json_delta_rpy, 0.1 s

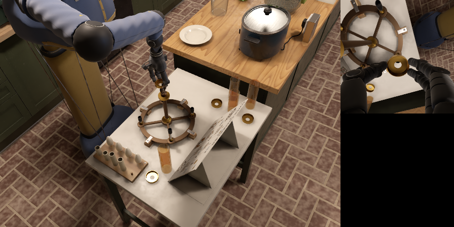R 553 -68 180, 0 0 -100, -86 51 0, 52, tips 0 -37 176, 15 37 178, -15 38 178. Base. Camera 1180 -999 1255, -34 54 -77, 88 46 -7

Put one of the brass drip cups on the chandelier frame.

{"arm": {"position": {"x": 0.2, "y": 0.7, "z": -8.2}, "grip": 0.24}}
